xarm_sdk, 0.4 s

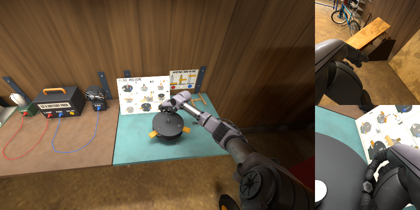R 487 -654 122, -1 0 -100, 100 -3 -1, 13, tips 15 27 109, 23 66 110, 5 43 74, -11 40 66, -27 38 59. L 538 459 522, 71 41 -57, 50 -87 0, 96, tips 15 12 123, 26 -105 124, 5 -106 125, -16 -106 122, -40 -102 103. Base. Head -58 45. Camera 203 -69 854, 37 -60 -71, -85 -53 0
right.set_servo_cartesian([486.9, -653.8, 122.4, -179.2, 0.3, 88.5])
right.set_gripper_position(111)
right.move_thumb(15.3, 27.0, 108.7)
right.move_index(22.6, 65.6, 109.5)
right.move_middle(5.0, 43.5, 73.9)
right.move_ring(-11.3, 40.2, 66.0)
right.move_little(-27.1, 37.7, 59.2)
left.set_servo_cartesian([537.8, 459.4, 521.5, 180.0, -55.1, 30.0])
left.set_gripper_position(850)
left.move_thumb(15.0, 12.0, 123.1)
left.move_index(25.9, -105.4, 124.4)
left.move_middle(5.0, -106.2, 125.3)
left.move_ring(-16.1, -106.4, 121.7)
left.move_little(-39.7, -102.0, 103.2)
base.move(0.0, 0.0, 0.0)
head.move(-58.2, 44.9)

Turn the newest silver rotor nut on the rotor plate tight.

right.set_servo_cartesian([488.4, -653.1, 124.9, -179.8, -0.3, 97.4])
right.set_gripper_position(48)
right.move_thumb(15.3, 30.6, 108.2)
right.move_index(21.5, 59.5, 109.6)
right.move_middle(5.0, 43.6, 73.2)
right.move_ring(-11.4, 40.2, 65.8)
right.move_little(-27.1, 37.7, 59.0)
left.set_servo_cartesian([538.0, 459.5, 521.6, 180.0, -55.1, 30.0])
left.move_thumb(15.0, 11.9, 123.1)
